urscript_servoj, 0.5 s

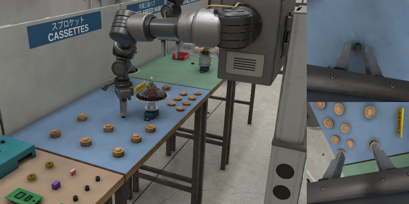R joints 115 32 -121 111 -66 13 76, 499 -248 218, 0 0 -100, 100 0 0, 60. L joints 88 -1 -126 67 -56 12 27, 576 69 25, 0 0 -100, 71 -71 0, 28. Torso joints 825. Base. Camera -190 1253 648, 43 -82 -38, -89 -46 0
servoj([2.0034, 0.5595, -2.1178, 1.9428, -1.1537, 0.2316, 1.3344]) # right
rq_move(116) # right
servoj([1.5425, -0.0163, -2.1976, 1.1675, -0.9771, 0.2045, 0.4691]) # left
rq_move(190) # left
set_torso([0.825])
set_base([0.000, 0.000, 0.0000])

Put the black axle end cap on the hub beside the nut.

servoj([2.0019, 0.5587, -2.1182, 1.9415, -1.1531, 0.2312, 1.3339]) # right
servoj([1.5147, -0.0180, -2.1901, 1.1401, -0.9796, 0.1888, 0.4480]) # left
